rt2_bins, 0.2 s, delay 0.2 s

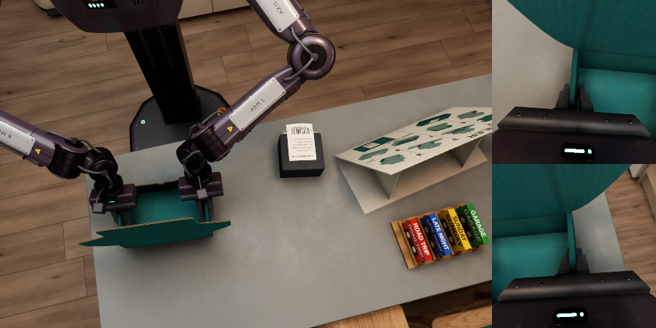R 517 -117 39, 55 0 -83, 1 -100 0, 9. L 515 110 40, 54 1 -84, 1 -100 0, 16. Base. Camera 741 189 1075, -32 4 -95, 13 99 0

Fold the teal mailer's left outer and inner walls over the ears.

0 128 128 128 128 128 128 200 128 128 128 129 128 128 200 128 128 128
